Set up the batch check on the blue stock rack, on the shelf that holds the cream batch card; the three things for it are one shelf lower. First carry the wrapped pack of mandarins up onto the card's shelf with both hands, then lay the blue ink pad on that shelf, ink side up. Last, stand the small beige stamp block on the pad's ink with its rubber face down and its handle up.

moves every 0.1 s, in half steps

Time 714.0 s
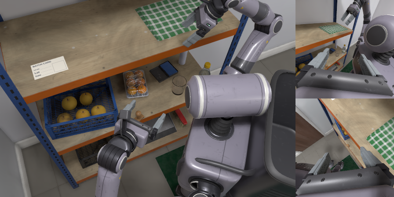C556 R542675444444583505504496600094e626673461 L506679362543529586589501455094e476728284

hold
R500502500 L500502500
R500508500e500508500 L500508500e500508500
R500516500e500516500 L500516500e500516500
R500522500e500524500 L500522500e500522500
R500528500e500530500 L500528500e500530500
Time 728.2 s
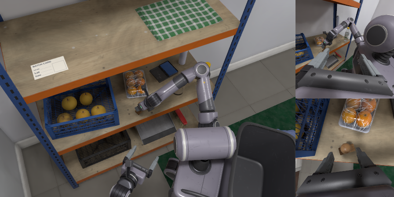C556 R501835468469587539580501561070e578769480 L506765362543529586589501455094e476814284

R496528528502504499500e497520511
R492538526
R487540522500502500500
R487536517
R489532513
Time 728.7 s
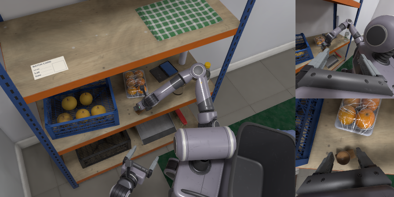C556 R498845474471587540581500559070e575773482 L506765362543529586589501455094e476814284

R493522509
R495514508
R498506504
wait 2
R500500500500500500496
hold
R500500500500500500496
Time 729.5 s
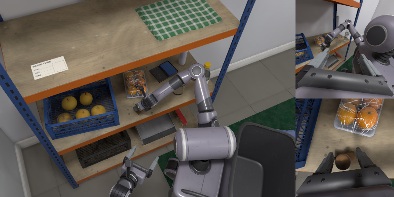C556 R497847475471587540581500559070e574774482 L506765362543529586589501455094e476814284

hold
hold
R500500500500500500496
hold
R500500500500500500496
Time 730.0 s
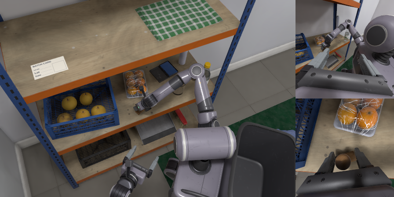C556 R497847475471587540581500559058e574774482 L506765362543529586589501455094e476814284

hold
R500500500500500500496
hold
R500500500500500500496
hold
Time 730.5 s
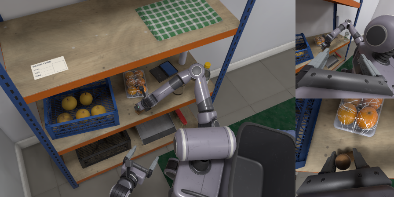C556 R497847475471587540581500559050e574774482 L506765362543529586589501455094e476814284

R500500500500500500496
hold
R500500500500500500496
hold
R500500500500500500496
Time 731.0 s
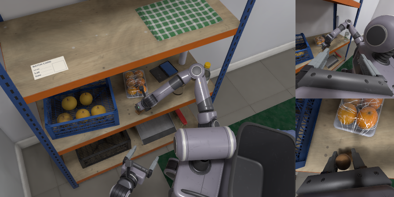C556 R497847475471587540581500559038e574774482 L506765362543529586589501455094e476814284

hold
R500500500500500500496
hold
R500500500500500500496
hold
R500500500500500500496
R500496500500500500505
R500486500
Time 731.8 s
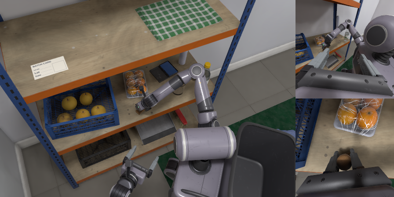C556 R497847475471587540581500559034e574774482 L506765362543529586589501455094e476814284

R507472503
R517458509500502500500
R519460512500504500500
R511478507
hold
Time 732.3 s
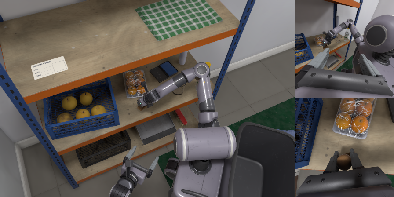C556 R500839477471587540582500558034e580773482 L506765362543529586589501455094e476814284

hold
R499500498
R515492510500504500500
R545480529500510500500
R573476547500518500500
R587484560500524500500e592560524
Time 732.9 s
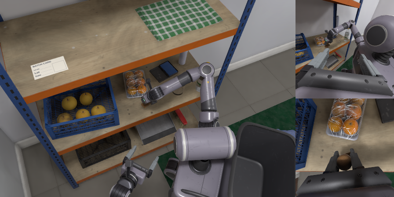C556 R509836482474587542585501552034e589776485 L506765362543529586589501455094e476814284

R587494567502524499500e585580521
R579502574502524499500e575590516
R567508576502524499500e557596510
R556514578501522497500
R544522574501518497500
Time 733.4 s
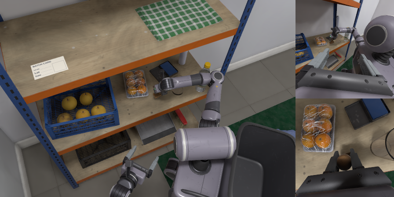C556 R526837498482587546594501535034e607800489 L506765362543528586589501455094e476814284

R531528559502512499500
R519534543
R508534525
R504530514502502499500
R501522506
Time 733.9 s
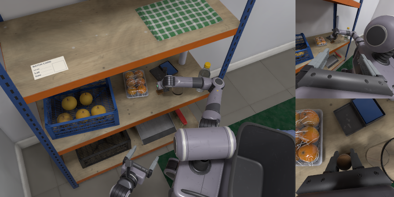C556 R532845510486587548596500528034e610812488 L506765362543529586589501455094e476814284

R500516500
R500512500
hold
R500502500
hold
hold
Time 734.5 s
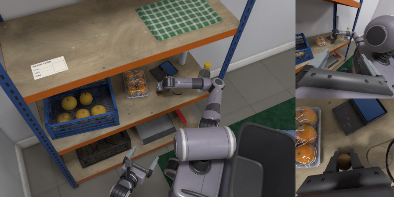C556 R532848510486587548596500528034e610813488 L506765362543529586589501455094e476814284

R502502499500500500524
hold
R500502500
hold
hold
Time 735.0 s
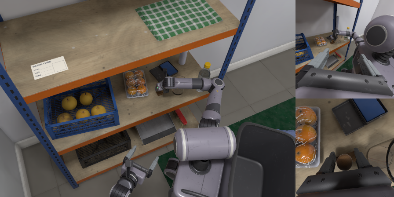C556 R532848510486587548596500528058e610813488 L506765362543529586589501455094e476814284

hold
R500500500
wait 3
R501496497
R503486493
R503472489
R504456484
